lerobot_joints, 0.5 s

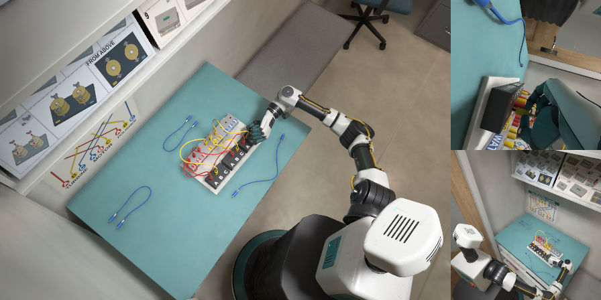R joints 10 61 82 131 -79 -154, 462 -380 67, 77 47 -43, -49 87 7, 2, tips 17 34 106, 18 56 108, 7 45 63, -10 42 56, -22 42 51. Torso joints 340. Base. Camera 360 233 1272, 12 -39 -91, -92 -39 5
{"j1.pos": 9.7, "j2.pos": 61.2, "j3.pos": 81.9, "j4.pos": 131.4, "j5.pos": -79.4, "j6.pos": -153.6, "grip.pos": 2, "thumb_x.pos": 17.4, "thumb_y.pos": 34.2, "thumb_z.pos": 106.1, "index_x.pos": 18.5, "index_y.pos": 56.3, "index_z.pos": 108.0, "middle_x.pos": 6.7, "middle_y.pos": 45.1, "middle_z.pos": 62.9, "ring_x.pos": -10.1, "ring_y.pos": 42.1, "ring_z.pos": 56.0, "little_x.pos": -21.9, "little_y.pos": 41.6, "little_z.pos": 50.9, "t1.pos": 339.7, "forward.pos": 0.0, "left.pos": 0.0, "turn_left.pos": 0.0}

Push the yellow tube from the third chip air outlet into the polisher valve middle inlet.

{"j1.pos": 9.5, "j2.pos": 61.3, "j3.pos": 81.5, "j4.pos": 131.5, "j5.pos": -79.6, "j6.pos": -154.0, "grip.pos": 1, "thumb_x.pos": 18.3, "thumb_y.pos": 40.3, "thumb_z.pos": 103.1, "index_x.pos": 20.3, "index_y.pos": 49.7, "index_z.pos": 104.8, "middle_x.pos": 6.8, "middle_y.pos": 45.2, "middle_z.pos": 63.0, "ring_x.pos": -10.6, "ring_y.pos": 41.7, "ring_z.pos": 56.6, "little_x.pos": -21.1, "little_y.pos": 40.8, "little_z.pos": 51.5, "t1.pos": 339.5, "forward.pos": 0.0, "left.pos": 0.2, "turn_left.pos": 0.0}
